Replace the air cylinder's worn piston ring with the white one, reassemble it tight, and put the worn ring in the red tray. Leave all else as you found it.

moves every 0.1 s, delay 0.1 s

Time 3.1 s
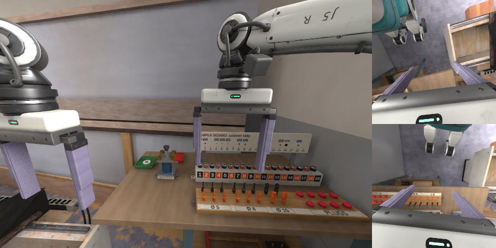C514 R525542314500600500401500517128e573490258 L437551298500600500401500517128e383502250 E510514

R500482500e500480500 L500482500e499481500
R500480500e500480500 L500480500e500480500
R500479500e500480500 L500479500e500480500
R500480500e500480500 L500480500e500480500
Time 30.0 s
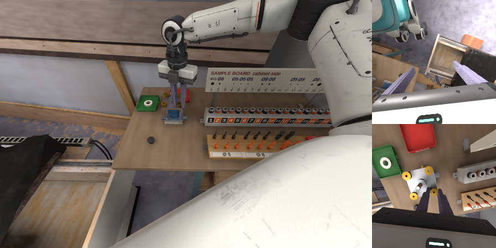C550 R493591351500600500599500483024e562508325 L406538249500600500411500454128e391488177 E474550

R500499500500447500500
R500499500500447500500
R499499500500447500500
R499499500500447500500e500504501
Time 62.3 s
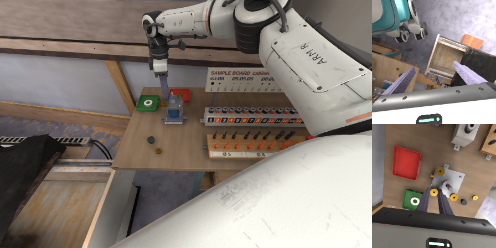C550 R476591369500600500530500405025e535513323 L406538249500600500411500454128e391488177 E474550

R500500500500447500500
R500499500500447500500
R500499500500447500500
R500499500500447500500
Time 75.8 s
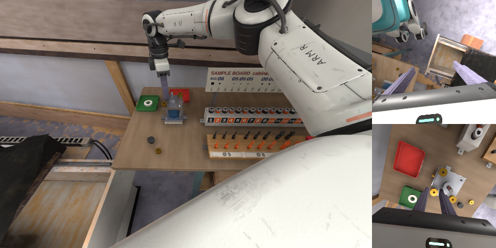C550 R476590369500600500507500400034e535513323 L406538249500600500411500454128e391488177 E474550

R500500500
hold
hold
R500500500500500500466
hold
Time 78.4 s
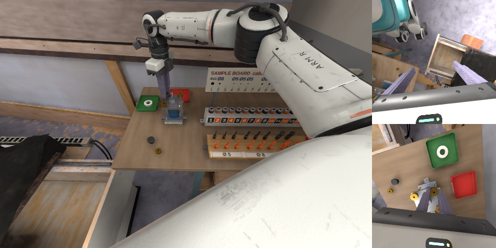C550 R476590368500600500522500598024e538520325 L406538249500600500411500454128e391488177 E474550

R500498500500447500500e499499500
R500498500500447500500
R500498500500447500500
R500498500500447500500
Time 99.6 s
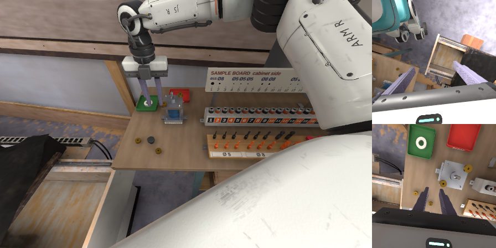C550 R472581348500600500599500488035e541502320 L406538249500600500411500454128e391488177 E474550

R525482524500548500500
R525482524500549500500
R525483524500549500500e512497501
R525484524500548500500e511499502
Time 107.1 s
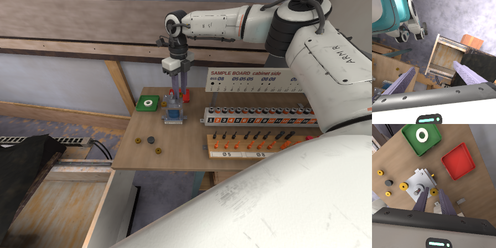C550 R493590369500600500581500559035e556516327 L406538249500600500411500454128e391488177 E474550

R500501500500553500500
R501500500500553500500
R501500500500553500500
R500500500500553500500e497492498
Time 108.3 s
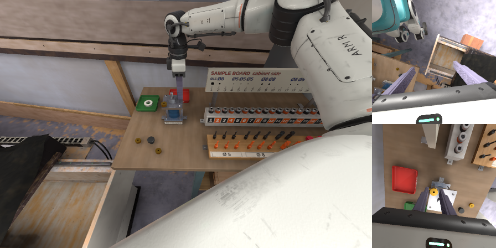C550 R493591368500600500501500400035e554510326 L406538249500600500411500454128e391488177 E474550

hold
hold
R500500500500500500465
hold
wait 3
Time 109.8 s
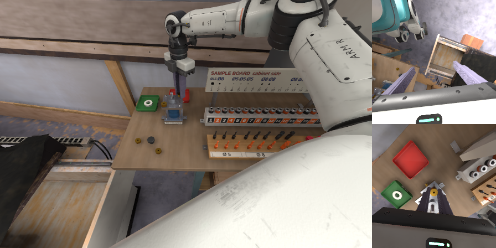C550 R493591369500600500581500441023e555513326 L406538249500600500411500454128e391488177 E474550

R500499499500446500500
R500499499500446499500
R500499499500447499500
R500499499500447500500
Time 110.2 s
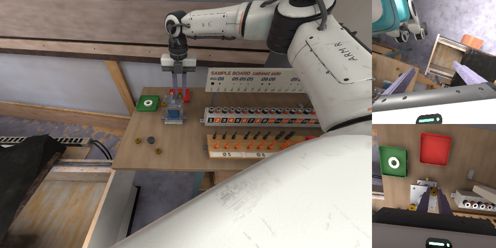C550 R493591369500600500598500518023e556515327 L406538249500600500411500454128e391488177 E474550

R500499499500447500500
R500499499500447500500
R500499499500447500500e499501501
R500499499500446499500
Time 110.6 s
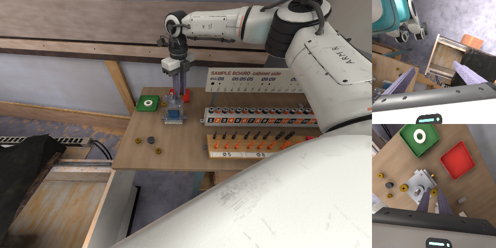C550 R493590369500600500556500583023e556517327 L406538249500600500411500454128e391488177 E474550

R500499499500446499500
R500498500500447500500
R500498500500447500500
R500498500500447500500
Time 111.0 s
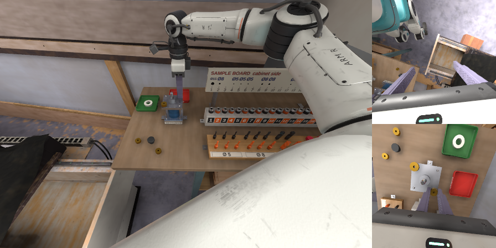C550 R493590368500600500479500598023e557519328 L406538249500600500411500454128e391488177 E474550

R500498500500447500500
R500498500500447500500
R500498500500447500500e499499500
R500498500500447499500
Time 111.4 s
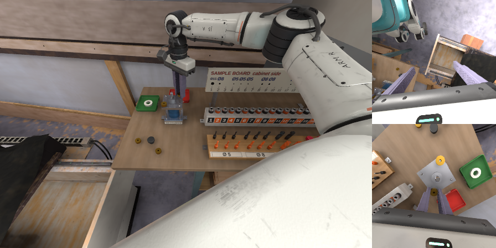C550 R493590368500600500415500553023e557520328 L406538249500600500411500454128e391488177 E474550

R500498500500446499500
R500498500500446500500
R500498500500447500500
R500498500500459500500
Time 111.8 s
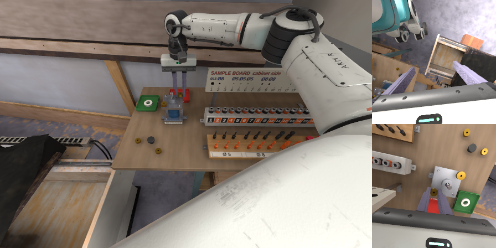C550 R493590368500600500403500475023e557521328 L406538249500600500411500454128e391488177 E474550

R500498500500480500500
hold
hold
R500498500500500500511
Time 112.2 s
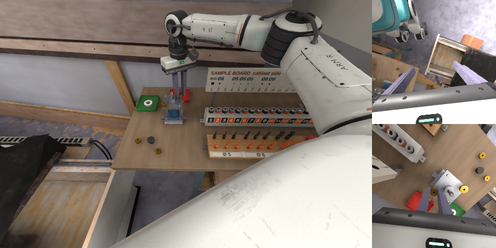C550 R493590368500600500414500449023e557522328 L406538249500600500411500454128e391488177 E474550

hold
hold
hold
R500501499500504500500
R500501500500522500500
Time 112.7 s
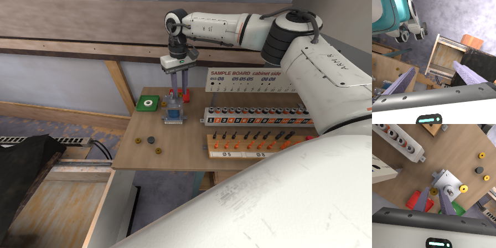C550 R493590369500600500413500450034e557522328 L406538249500600500411500454128e391488177 E474550

R500501500500542500500
R500501500500552500500e499495499
R500500499500553500500
R500499500500553500500
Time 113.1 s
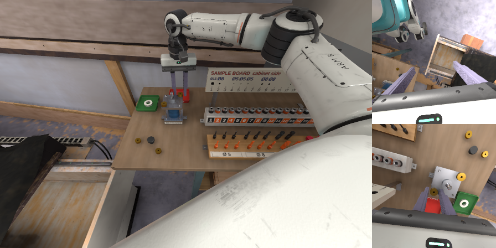C550 R493590369500600500401500510034e557520328 L406538249500600500411500454128e391488177 E474550

R500500500500553500500
R500501500500553500500
R500501500500553501500
R500500500500553501500e500494499
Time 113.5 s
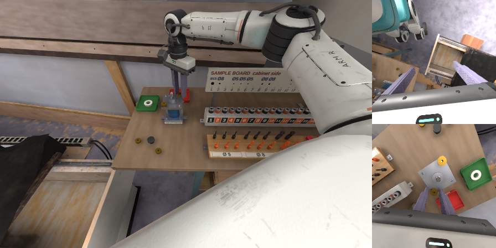C550 R493590368500600500438500578034e556519328 L406538249500600500411500454128e391488177 E474550

R500500500500554500500
R500500500500554500500
R500500500500553500500
R500500500500553500500
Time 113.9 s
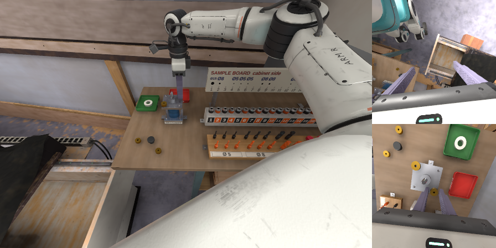C550 R493590369500600500514500599034e556517328 L406538249500600500411500454128e391488177 E474550

R500500500500553500500
R500500500500553500500
R500500500500553500500e498494499
R500500500501553500500
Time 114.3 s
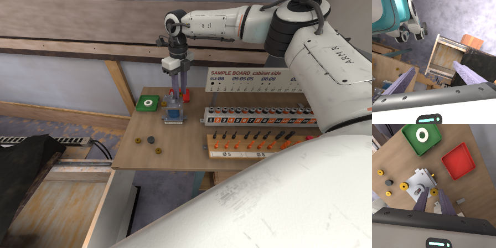C550 R493590368500600500581500559034e555516327 L406538249500600500411500454128e391488177 E474550

R500500500501553500500
R500500500500553500500
R500500500500553500500
R500500500500553500500e498493498
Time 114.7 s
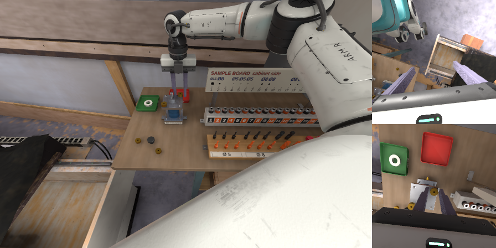C550 R493590369500600500598500482034e555514327 L406538249500600500411500454128e391488177 E474550

R500500500500553500500
R500500500500554500500
R500500500500553500500
R500501500500553500500
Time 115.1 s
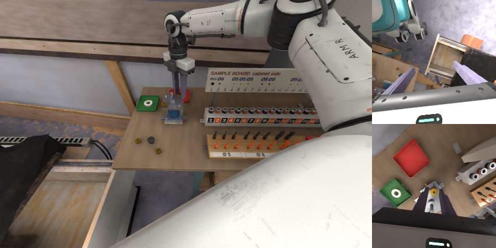C550 R493590369500600500555500417034e554512326 L406538249500600500411500454128e391488177 E474550

R500500500500550500500
R500500500500531500500
hold
R500500500500501500500
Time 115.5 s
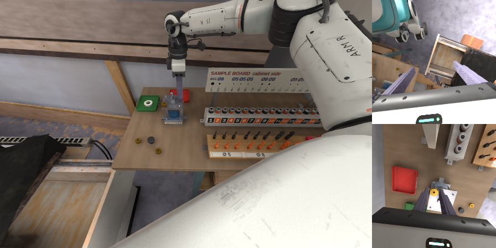C550 R493590369500600500501500400034e553510326 L406538249500600500411500454128e391488177 E474550

hold
R501500500500500500466
hold
hold
hold
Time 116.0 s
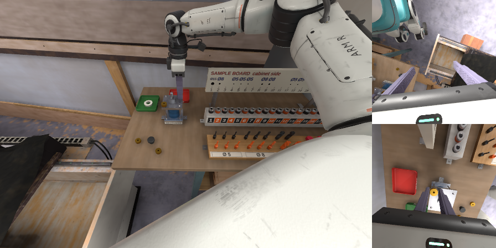C550 R493590369500600500501500400025e554510326 L406538249500600500411500454128e391488177 E474550

R500500500500496500500
R500500500500477500500
R500500500500458500500e501502500
R500500500500449500500
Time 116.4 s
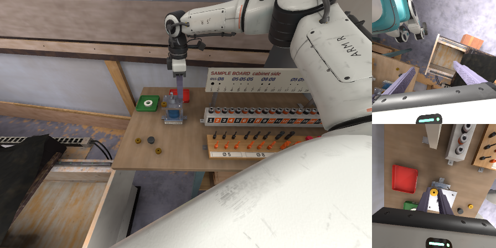C550 R493590369500600500524500403024e554511326 L406538249500600500411500454128e391488177 E474550

R500500500500447500500
R500500500500447500500
R500499499500447500500
R500499499500447500500
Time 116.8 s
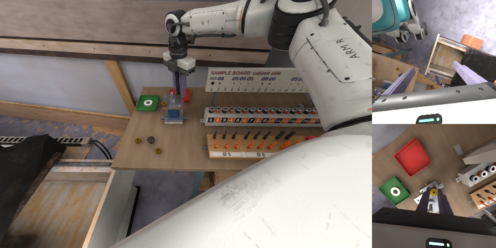C550 R493590369500600500586500449024e555513327 L406538249500600500411500454128e391488177 E474550

R500499499500446500500
R500499499500446500500
R500499499500447500500e500501501
R500499499500447500500
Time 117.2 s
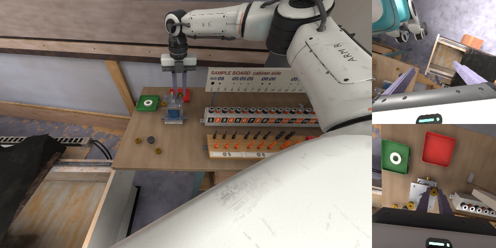C550 R493590369500600500596500527024e556515327 L406538249500600500411500454128e391488177 E474550

R500499499500447500500
R500499499500447500500
R500499499500447500500
R500499500500446500500
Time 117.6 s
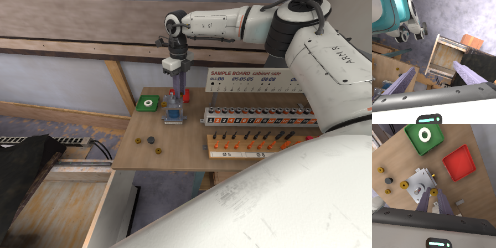C550 R493590368500600500547500588024e556518328 L406538249500600500411500454128e391488177 E474550

R500499500500446500500
R500498500500447500500
R500498500500447500500e500500500
R500498500500447500500
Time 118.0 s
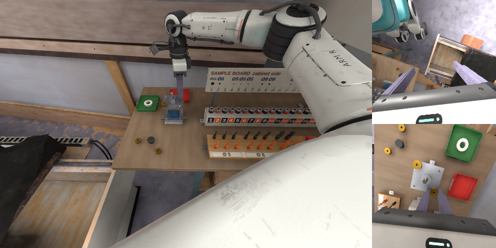C550 R493590368500600500469500595024e556519328 L406538249500600500411500454128e391488177 E474550

R500498500500447500500
R500498500500447500500
R500498500500447500500
R500498500500447500500
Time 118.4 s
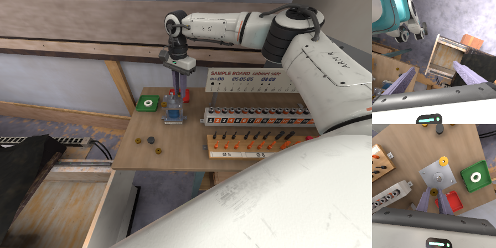C550 R493590368500600500410500544024e557521328 L406538249500600500411500454128e391488177 E474550

R500498500500446500500
R500498500500446500500e501499499
R500498500500450500500
R500498500500469500500
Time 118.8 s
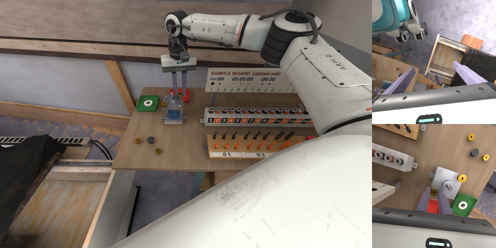C550 R493590368500600500406500466024e557521328 L406538249500600500411500454128e391488177 E474550

hold
hold
hold
R500498500500500500510
hold
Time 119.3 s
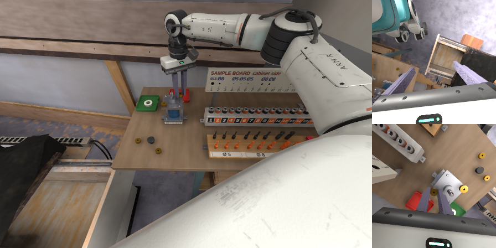C550 R493590368500600500414500449024e557521328 L406538249500600500411500454128e391488177 E474550

hold
hold
R500500499500500500500
hold
R500501500500512500500
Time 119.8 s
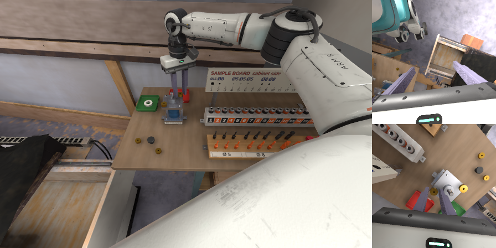C550 R493589369500600500414500449034e557521328 L406538249500600500411500454128e391488177 E474550

R500501500500533500500
R500501500500548500500
R500500500500553500500
R500500500500553500500
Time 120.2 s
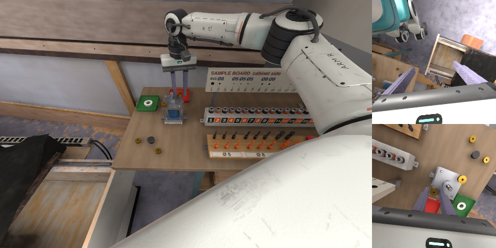C550 R493590369500600500400500500034e557521328 L406538249500600500411500454128e391488177 E474550

R500500500500553500500e501494498
R500500500500553500500
R500500499500553500500
R500500500500553500500
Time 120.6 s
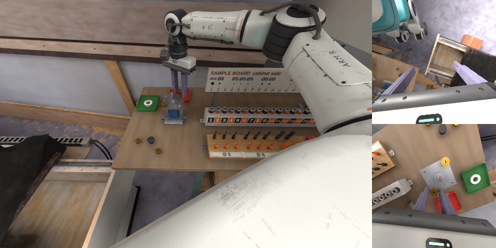C550 R493590369500600500430500572034e556519328 L406538249500600500411500454128e391488177 E474550

R500500500500553500500
R500500500500553500500
R500500500501554500500
R500500500501554500500e500492498
